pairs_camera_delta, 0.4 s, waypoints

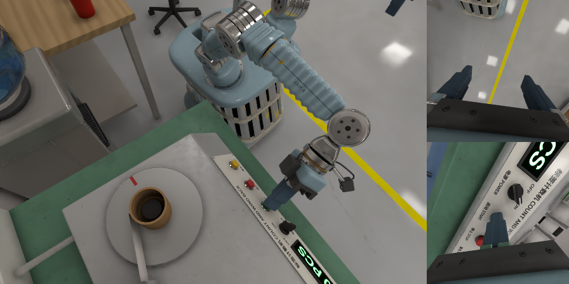R 132 136 582, -56 73 39, 2 48 -87, 0. L 551 -409 764, 0 45 89, 75 -59 30, 94. Camera 1390, 0 -45 -89

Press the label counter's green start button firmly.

R: position x=-8 y=+10 z=+6 rotation rx=+0.4 ry=-0.4 rz=+0.0 | L: position x=+0 y=-2 z=+1
